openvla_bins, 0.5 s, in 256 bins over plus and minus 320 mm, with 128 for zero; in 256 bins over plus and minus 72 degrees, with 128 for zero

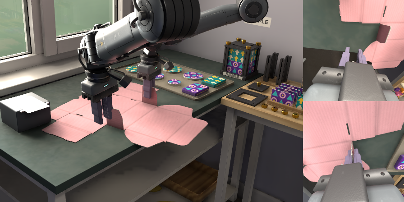R -10 -26 1397, -4 91 40, 50 -33 80, 7. L -140 45 1082, 3 88 47, 65 -38 66, 26. Base. Camera 1330, 4 -91 -40

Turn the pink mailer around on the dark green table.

130 129 126 128 128 128 11 128 128 128 128 128 128 70 128 128 128
